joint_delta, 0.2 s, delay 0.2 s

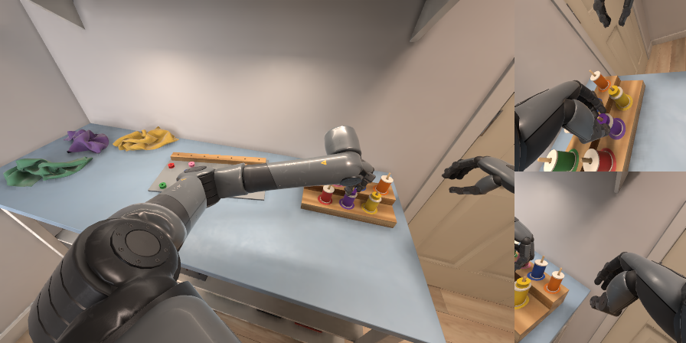R joints 52 35 -28 78 74 -47 -8, 758 -81 179, 23 44 -87, 71 53 46, 23, tips 17 27 123, 25 66 125, 6 66 125, -14 67 121. L joints 45 46 -42 105 43 -72 38, 648 123 101, 2 -1 -100, -96 30 -2, 19, tips 17 -29 124, 25 -65 124, 6 -64 125, -13 -41 62. Torso joints 583. Base. Head 41 40. Camera 115 56 547, 58 50 -64, 66 -75 0

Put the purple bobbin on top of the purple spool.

R500500500499500500500501t500500500i500500500m500500500r499500500 L500500500499499501500505t500502500i500498500m500498500r500501500 B500500500 E500500
